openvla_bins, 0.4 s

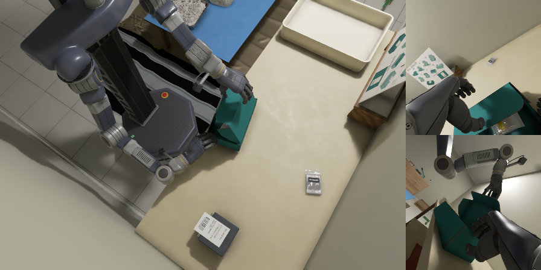R 32 26 1203, 75 -18 63, 29 -77 -57, 27, tips 15 27 124, 20 72 126, 4 66 125, -13 66 121, -28 69 110. L 121 -139 1067, 17 39 91, -92 -27 29, 61, tips 15 -9 124, 21 -84 125, 4 -85 125, -13 -85 121, -27 -87 109. Base. Camera 1194, -7 -36 -93

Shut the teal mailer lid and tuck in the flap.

126 123 109 129 130 127 36 128 128 128 128 126 127 128 128 128 128 128 128 128 128 128 128 128 128 128 128 128 163 128 128 128 128 128 128 128 128 128 128 128 128 128 128 128 128 128 128
